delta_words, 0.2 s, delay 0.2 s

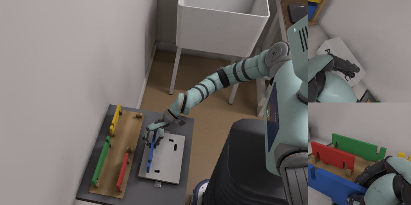R 35 961 585, -8 78 -62, -100 -2 10, 5, tips 14 32 103, 18 50 103, 4 49 101. L 24 768 228, -48 15 86, 75 -44 49, 81, tips 13 10 103, 18 -89 104, 3 -89 105. Base. Camera 1032, 3 77 64, 100 -4 0

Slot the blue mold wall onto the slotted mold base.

R down 6 tipaway 0 close 5t501513495i499493497m500495498 L right 0 B500500500
